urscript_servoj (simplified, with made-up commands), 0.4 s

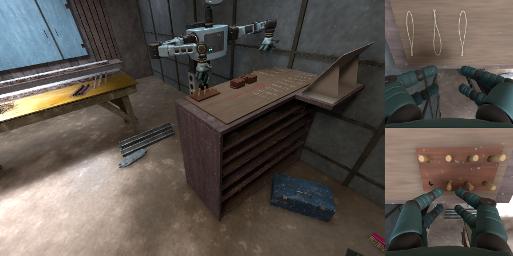R joints 87 83 -86 134 -90 91 -39, 345 -284 968, 0 0 -100, 1 -100 0, 22, tips 19 -19 131, 19 19 131, -19 19 131, -19 -19 131. L joints 80 93 -68 129 -82 99 -54, 343 358 1024, 0 0 -100, 0 -100 0, 34, tips 19 25 109, 19 -25 110, -19 -25 110, -19 25 110. Torso joints 696. Base. Camera 1301 -957 1403, -71 41 -57, 55 83 -8
right: servoj([1.5175, 1.4456, -1.5008, 2.3453, -1.5641, 1.5872, -0.6816])
right: rq_move(204)
right: set_thumb([0.019, -0.019, 0.131])
right: set_index([0.019, 0.019, 0.131])
right: set_middle([-0.019, 0.019, 0.131])
right: set_ring([-0.019, -0.019, 0.131])
left: servoj([1.4014, 1.6263, -1.1887, 2.2431, -1.4306, 1.7290, -0.9397])
left: rq_move(177)
left: set_thumb([0.019, 0.025, 0.109])
left: set_index([0.019, -0.025, 0.110])
left: set_middle([-0.019, -0.025, 0.110])
left: set_ring([-0.019, 0.025, 0.110])
set_torso([0.696])
set_base([0.000, 0.000, 0.0000])

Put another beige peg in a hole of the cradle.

right: servoj([1.4591, 1.4437, -1.5381, 2.3445, -1.6362, 1.5241, -0.6789])
right: rq_move(225)
right: set_thumb([0.019, -0.014, 0.131])
right: set_index([0.019, 0.015, 0.131])
right: set_middle([-0.019, 0.015, 0.131])
right: set_ring([-0.019, -0.014, 0.131])
left: set_thumb([0.019, 0.025, 0.110])
